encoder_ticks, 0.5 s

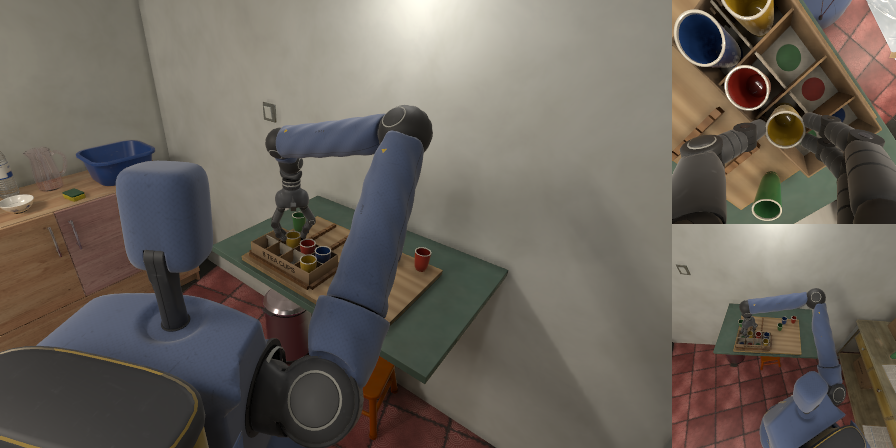R joints 129 10 -119 94 -67 36 63, 766 52 104, 0 0 -100, -32 95 0, 44, tips 0 -34 176, 15 33 178, -15 33 178. Torso joints 523. Camera -330 -344 803, 85 19 -49, 23 -97 2
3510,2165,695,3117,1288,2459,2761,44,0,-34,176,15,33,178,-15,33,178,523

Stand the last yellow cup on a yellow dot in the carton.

3508,2166,693,3119,1292,2456,2763,52,0,-38,177,15,37,178,-15,38,178,523
